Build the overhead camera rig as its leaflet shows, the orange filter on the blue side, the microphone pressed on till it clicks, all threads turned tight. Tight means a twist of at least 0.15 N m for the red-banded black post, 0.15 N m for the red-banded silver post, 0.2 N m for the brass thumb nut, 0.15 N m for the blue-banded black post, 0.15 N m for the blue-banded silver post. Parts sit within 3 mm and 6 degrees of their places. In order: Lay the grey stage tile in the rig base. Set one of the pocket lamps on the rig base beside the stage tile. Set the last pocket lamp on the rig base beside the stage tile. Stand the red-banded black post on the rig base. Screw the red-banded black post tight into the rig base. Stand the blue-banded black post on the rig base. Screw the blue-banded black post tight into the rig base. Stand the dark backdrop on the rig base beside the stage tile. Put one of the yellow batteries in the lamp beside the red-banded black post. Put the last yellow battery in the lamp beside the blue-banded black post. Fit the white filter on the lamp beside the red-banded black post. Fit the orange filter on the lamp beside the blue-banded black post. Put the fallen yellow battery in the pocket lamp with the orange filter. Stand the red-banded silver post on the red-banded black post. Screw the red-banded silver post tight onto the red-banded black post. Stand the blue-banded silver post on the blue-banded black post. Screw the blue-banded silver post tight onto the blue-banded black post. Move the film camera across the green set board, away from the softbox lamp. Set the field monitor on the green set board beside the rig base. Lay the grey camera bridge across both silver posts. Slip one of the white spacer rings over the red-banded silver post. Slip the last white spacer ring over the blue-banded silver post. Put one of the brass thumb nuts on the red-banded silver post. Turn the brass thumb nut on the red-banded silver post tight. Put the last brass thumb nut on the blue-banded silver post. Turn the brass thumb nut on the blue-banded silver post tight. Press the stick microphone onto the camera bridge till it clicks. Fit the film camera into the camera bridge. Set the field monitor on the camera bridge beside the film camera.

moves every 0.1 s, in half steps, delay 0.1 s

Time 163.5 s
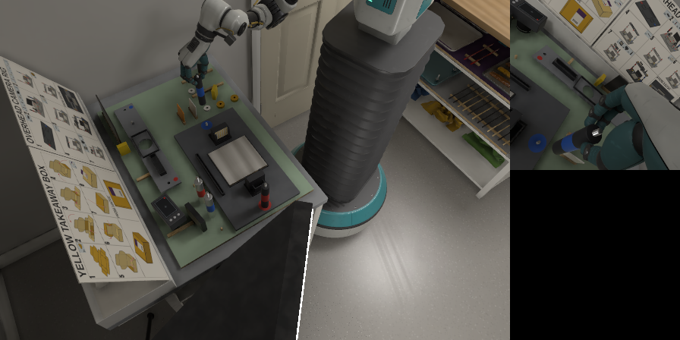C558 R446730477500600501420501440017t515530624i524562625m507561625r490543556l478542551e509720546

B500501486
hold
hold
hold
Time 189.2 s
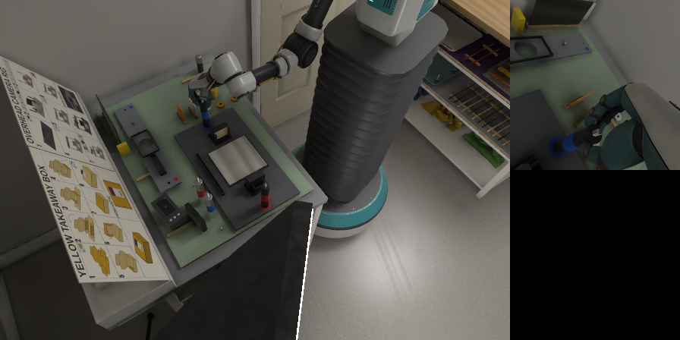C558 R449753468501600499417501556018t515530624i523563625m507563625r490542556l478542551e532727504

R503494500502572501500t501508498i500497499m500497499r500501500
R503494500502510501500t501502500i500499500m500499500r500499500
R502496501500450500500t501498500i500502500m500501500
R503496502500406500500t501496500i500504500m500503500
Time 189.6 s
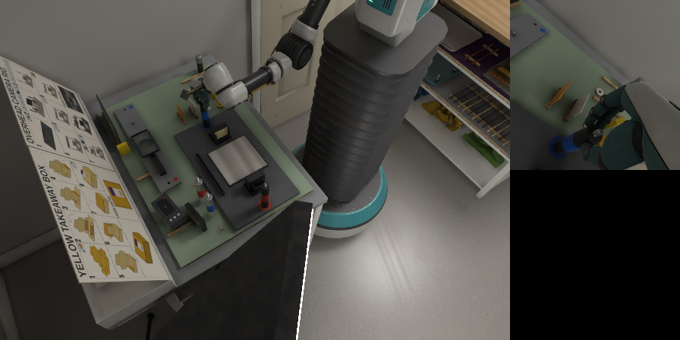C558 R448753468500600500438500579020t514529625i524564625m506563625r490542556l478542551e526720495

R503496502500386500500i500504500m500504500
R503496500502380501500
R503496500500380503500m500502500r500499504l500499501
R503498500499378502500l501498505
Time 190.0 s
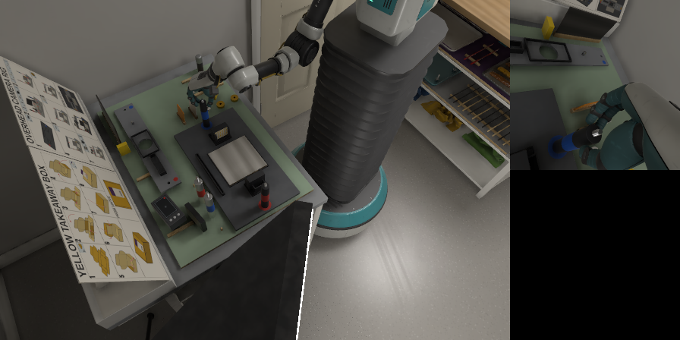C558 R449753468500600500401500514027t515525624i524568625m506567625r490541556l478542551e533729508

R503496500500380500500m500501500r500499507l500499504
R501496498500380500500l500499503
R503496500498382499500r500500504l501498503
R503498500498386499500r500500502l501499503
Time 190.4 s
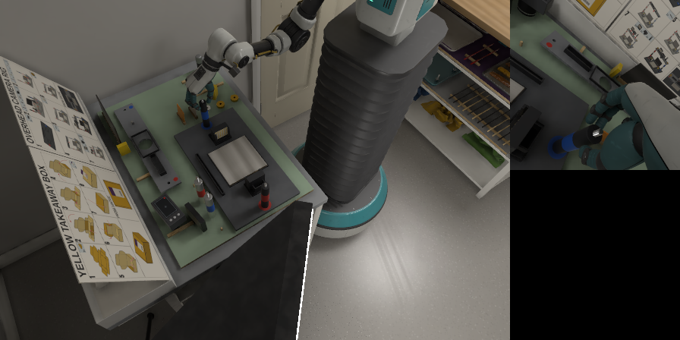C558 R448753468499600501423500436028t515525624i524568625m506568625r490540564l478540556e527731528

R503496500498386499500r500500502
R500496500498384499500l500500502
R500494500498384499500
R500494500500386497500l500500501
